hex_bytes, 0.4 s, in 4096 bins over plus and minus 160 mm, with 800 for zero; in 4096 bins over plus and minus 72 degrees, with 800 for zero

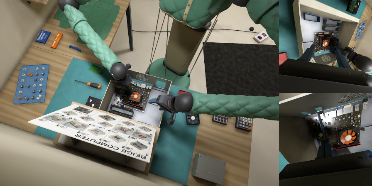R -115 1024 441, 1 100 1, 95 -1 -30, 1. L 80 891 276, -53 82 21, -76 -57 31, 68. Base. Camera 1138, -1 93 36, 100 1 0

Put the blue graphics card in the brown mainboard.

7FF7FB83B800800800FFF800800800800800800616800800800
